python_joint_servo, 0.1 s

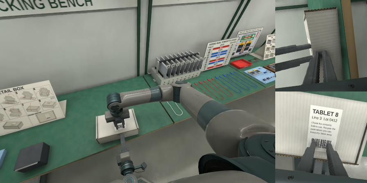R joints 60 22 -86 108 61 -91 90, 489 -38 93, 1 0 -100, -9 -100 0, 30. L joints 17 16 -93 107 -61 -88 0, 433 -34 65, 97 -8 -24, -23 2 -97, 8. Torso joints 827. Base. Camera 130 -28 773, 65 -24 -72, -34 -94 0
right.servo_j([1.049, 0.386, -1.501, 1.892, 1.061, -1.596, 1.571])
right.gripper.move(0.030)
left.servo_j([0.296, 0.275, -1.629, 1.860, -1.056, -1.543, -0.007])
left.gripper.move(0.008)
torso.move(0.827)
base.move(0.000, 0.000, 0.000)

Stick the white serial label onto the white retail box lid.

right.servo_j([1.070, 0.393, -1.489, 1.916, 1.095, -1.617, 1.581])
left.servo_j([0.278, 0.291, -1.642, 1.900, -1.078, -1.566, -0.023])
left.gripper.move(0.009)
